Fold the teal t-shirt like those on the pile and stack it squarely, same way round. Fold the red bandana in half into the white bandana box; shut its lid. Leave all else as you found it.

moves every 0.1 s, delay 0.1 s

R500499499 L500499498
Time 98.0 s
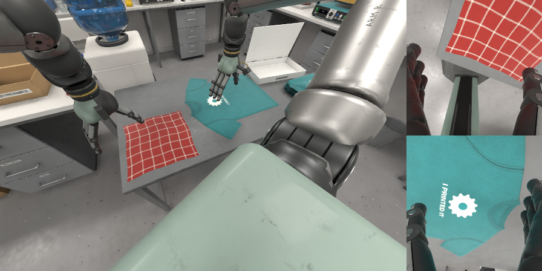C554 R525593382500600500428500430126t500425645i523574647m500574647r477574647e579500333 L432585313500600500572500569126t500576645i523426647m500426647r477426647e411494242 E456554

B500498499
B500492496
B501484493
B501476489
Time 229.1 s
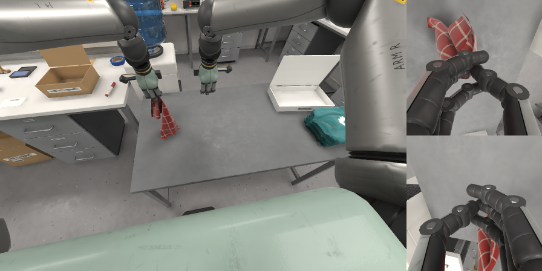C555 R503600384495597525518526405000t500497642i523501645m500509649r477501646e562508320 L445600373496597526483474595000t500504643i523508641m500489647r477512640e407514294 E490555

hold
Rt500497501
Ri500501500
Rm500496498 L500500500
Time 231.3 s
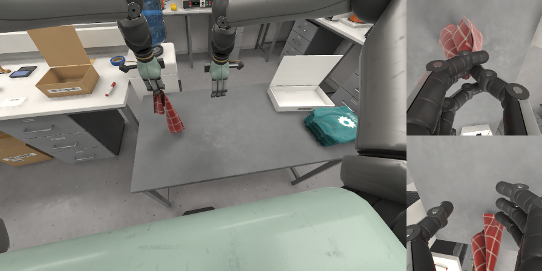C555 R516596382496598520517521404058t500461645i523537647m500537647r477537647e574507318 L452587371496598520483479596000t500504643i523508641m500489647r477512640e417505293 E490555

R526496494498501499500 L518487494e519493502
R527498494497501500500 L519490493498500500500e521492500
R528499493497500500500 L521493493497501500500e522494501
R530500493498500499500 L523495493e521497503
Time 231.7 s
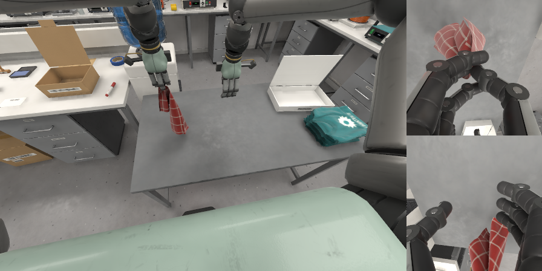C555 R528595380497599516517516403059t500461645i523537647m500537647r477538647e583507316 L460582369497599517483483597000t500504643i523508641m500489647r477512640e425501293 E490555

R530501493498500499500 L524496493498500499500e521499504
R529502492498500499500 L525496493498500499500
R529503492498500500500 L526496494498500499500e525498503
R528504492498500500500 L528496493498500500500e528496501
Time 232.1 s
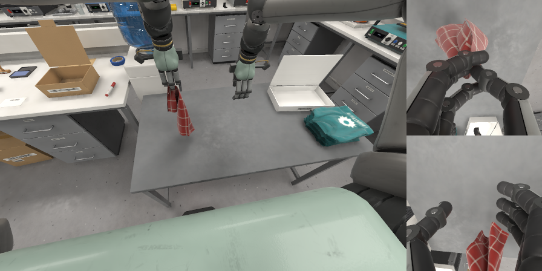C555 R541596377498599513517513402059t500461645i523537647m500537647r477538647e592507312 L471580366498599513483486598000t500504643i523508641m500489647r477512640e433500294 E490555

R528505492498500499500 L528496493498500500500e527499501
R527506492498500499500 L527497494
R525506493 L527498494499500499500
R524506493499500500500 L526498494
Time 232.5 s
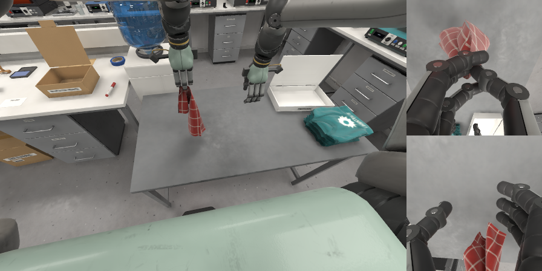C555 R553599374498599510517511402059t500461645i523537647m500537647r477538647e600509309 L484579365498599511483489598000t500504643i523508641m500489647r477512640e443499294 E490555

R523507492 L525499494499500500500
R522507492499500499500 L524499494499500500500
R520507493 L523499495
R516507494e511511498 L520499496
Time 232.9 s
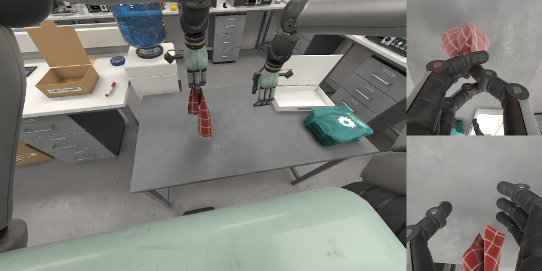C555 R563602372498600509517509402059t500461645i523537647m500537647r477538647e606512306 L495579363498600509483490598000t500504643i523508641m500489647r477512640e452501294 E490555

R514506495e511513498 L518499496
R510504496499500500500e507509499 L512499496
R504501497 L505499497
hold
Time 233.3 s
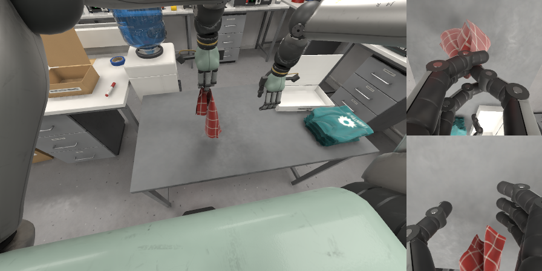C555 R569605371498600508517509402059t500461645i523537647m500537647r477538647e610516304 L502579362498600509483490598000t500504643i523508641m500489647r477512640e457502294 E490555

L498499498499500499500
hold
L499500498500500500500
hold
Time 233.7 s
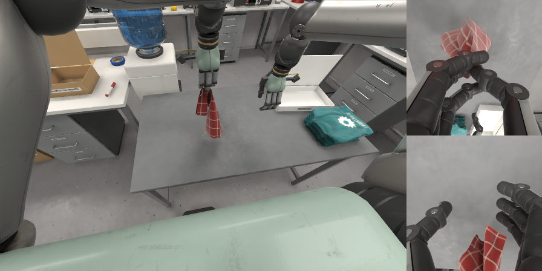C555 R569605370498600508517508402059t500461645i523537647m500537647r477538647e610516304 L502579362499600508483491598000t500504643i523508641m500489647r477512640e458502294 E490555

L499499498
R498498499
hold
hold
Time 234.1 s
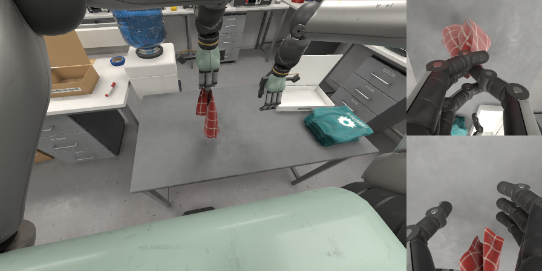C555 R569605371498600508517508402059t500461645i523537647m500537647r477538647e610516305 L502579362499600509483491598000t500504643i523508641m500489647r477512640e457502294 E490555

hold
hold
hold
hold
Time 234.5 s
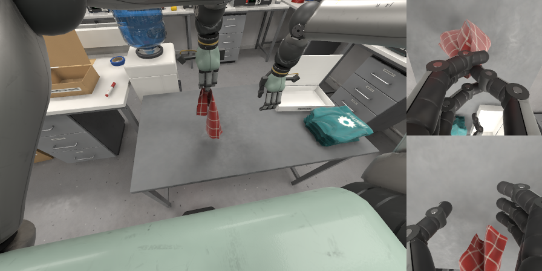C555 R569605371498600508517508402059t500461645i523537647m500537647r477538647e610516305 L502579362499600509483491598000t500504643i523508641m500489647r477512640e458502294 E490555

hold
hold
hold
hold
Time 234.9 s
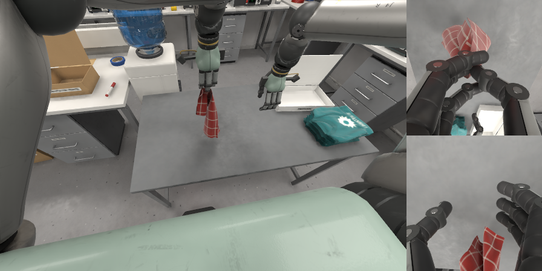C555 R569605371498600508517508402059t500461645i523537647m500537647r477538647e610516305 L502579362499600509483491598000t500504643i523508641m500489647r477512640e458502294 E490555

hold
hold
hold
hold
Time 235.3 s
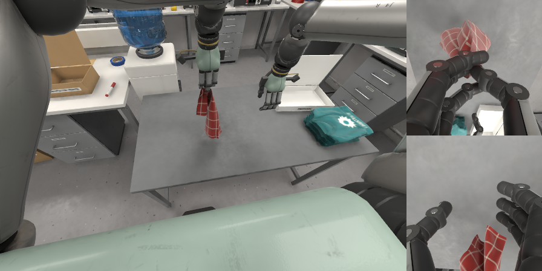C555 R569605371498600508517508402059t500461645i523537647m500537647r477538647e610516305 L502579362499600509483491598000t500504643i523508641m500489647r477512640e458502294 E490555

hold
hold
hold
hold
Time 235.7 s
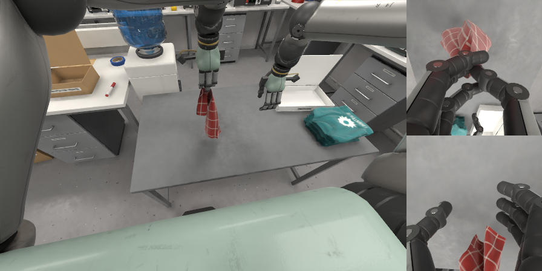C555 R569605371498600508517508402059t500461645i523537647m500537647r477538647e610516305 L502579362499600509483491598000t500504643i523508641m500489647r477512640e458502294 E490555

hold
hold
hold
hold
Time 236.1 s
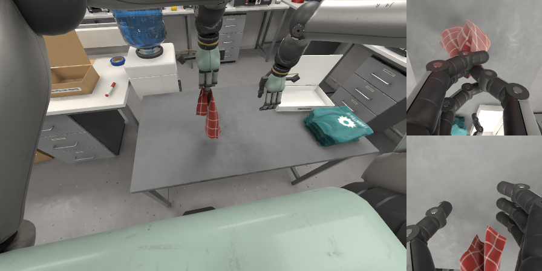C555 R569605371498600508517508402059t500461645i523537647m500537647r477538647e610516305 L502579362499600509483491598000t500504643i523508641m500489647r477512640e458502294 E490555

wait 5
R497499497 L495501498
R495500496 L491503497
R493500495 L489505497
R492500495 L487506497
